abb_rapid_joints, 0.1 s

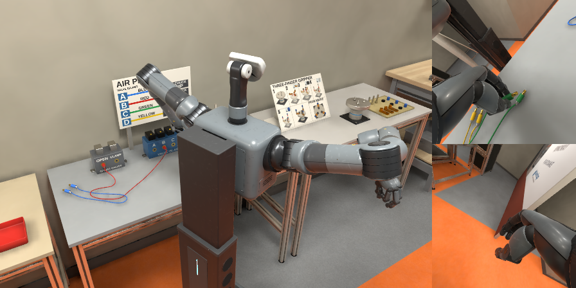R joints 60 125 -69 128 -101 95 -47, 326 -467 254, 5 -1 -100, -36 -93 -1, 30, tips 17 23 123, 26 70 124, 6 70 124, -13 40 66. L joints 32 118 -90 116 -50 60 28, 191 401 76, 0 2 -100, 63 78 2, 8, tips 16 -33 124, 24 -58 125, 6 -58 124, -13 -42 57. Torso joints 744. Base. Camera -799 -661 1075, 64 57 -52, 67 -75 0
T_ROB_R: MoveAbsJ [59.6,124.8,-68.7,127.6,-100.7,94.7,-47.2], vmax, fine, tool0;
T_ROB_R: g_MoveTo 30.0;
T_ROB_R: Set_thumb [16.9,23.3,123.4];
T_ROB_R: Set_index [25.6,69.8,124.3];
T_ROB_R: Set_middle [5.6,70.0,124.2];
T_ROB_R: Set_ring [-13.1,40.2,66.4];
T_ROB_L: MoveAbsJ [31.5,118.2,-90.1,116.1,-49.9,59.5,28.4], vmax, fine, tool0;
T_ROB_L: g_MoveTo 8.3;
T_ROB_L: Set_thumb [16.4,-33.3,123.7];
T_ROB_L: Set_index [24.5,-57.8,124.7];
T_ROB_L: Set_middle [5.6,-58.3,124.3];
T_ROB_L: Set_ring [-13.4,-41.8,57.2];
Set_torso [744.2];
Set_base [0.0,0.0,0.0];

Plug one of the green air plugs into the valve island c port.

T_ROB_R: MoveAbsJ [59.5,124.8,-68.8,127.6,-100.7,94.6,-47.2], vmax, fine, tool0;
T_ROB_R: g_MoveTo 30.2;
T_ROB_R: Set_thumb [16.8,22.8,123.1];
T_ROB_R: Set_index [25.7,69.8,124.3];
T_ROB_R: Set_ring [-13.1,40.2,66.5];
T_ROB_L: MoveAbsJ [33.3,115.4,-84.9,112.3,-58.8,68.8,23.8], vmax, fine, tool0;
T_ROB_L: g_MoveTo 0.0;
T_ROB_L: Set_thumb [20.3,-60.1,112.8];
T_ROB_L: Set_index [23.5,-43.9,119.7];
T_ROB_L: Set_middle [5.6,-46.5,118.4];
T_ROB_L: Set_ring [-13.4,-42.3,56.3];
